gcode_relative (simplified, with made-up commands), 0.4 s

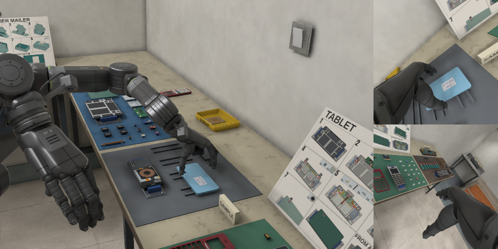R 431 -325 253, 0 0 -100, 88 -48 -1, 96, tips 15 -12 123, 21 106 124, 4 106 125, -13 107 122, -28 104 102. L 605 163 47, 1 1 -100, -86 -50 -1, 86, tips 15 4 124, 23 -98 126, 6 -97 125, -10 -40 66, -22 -39 60. Base. Camera 675 -837 647, -10 90 -42, 99 11 2

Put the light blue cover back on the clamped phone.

T2 G91 G1 X0.1 Y-0.1 Z-4.0
